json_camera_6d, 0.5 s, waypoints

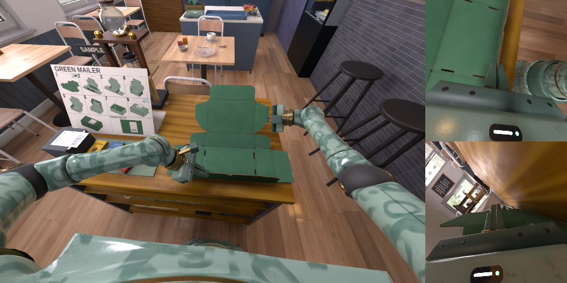R 193 -104 649, -88 -5 47, 9 96 26, 0. L -27 118 522, 67 45 60, -8 84 -54, 3. Base. Head 6 53. Camera 1344, 0 -61 -80
{"right": {"position": [0.193, -0.104, 0.649], "rotation": [0.466, -0.271, 0.842, 0.085, 0.961, 0.263], "gripper": 0.000}, "left": {"position": [-0.027, 0.118, 0.522], "rotation": [0.741, -0.312, -0.594, -0.080, 0.838, -0.540], "gripper": 0.003}, "base": [0.000, 0.000, 0.000], "head": [0.099, 0.920]}

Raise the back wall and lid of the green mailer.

{"right": {"position": [0.189, -0.095, 0.591], "rotation": [0.248, -0.565, 0.787, 0.255, 0.822, 0.509], "gripper": 0.000}, "left": {"position": [-0.026, 0.119, 0.526], "rotation": [0.762, -0.322, -0.562, -0.089, 0.808, -0.582], "gripper": 0.000}, "base": [0.000, 0.000, 0.000], "head": [0.094, 0.919]}
